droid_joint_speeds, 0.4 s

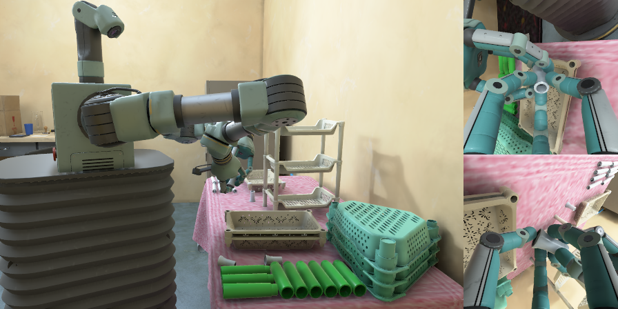R joints 100 32 -118 137 -163 59 -107, 434 -11 170, 44 52 -73, 58 45 68, 19, tips 0 -15 145, 17 9 147, -16 9 145. L joints 74 19 -68 78 -107 119 116, 452 5 195, -51 -44 -74, -20 90 -39, 15, tips 0 16 146, 13 -7 146, -14 -8 146. Torso joints 313. Base. Camera -30 -961 459, 43 88 -17, 90 -44 1

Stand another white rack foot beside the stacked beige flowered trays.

[0.08, 0.08, 0.00, 0.10, 0.05, 0.01, -0.02, 0.77, 0.000, -0.018, 0.002, 0.008, 0.004, -0.001, -0.013, 0.007, 0.003, 0.04, -0.01, -0.02, -0.06, 0.01, 0.03, -0.06, 1.00, 0.000, 0.003, 0.000, 0.003, -0.001, 0.001, -0.005, -0.002, 0.003, 0.000, 0.000, 0.000, 0.000]
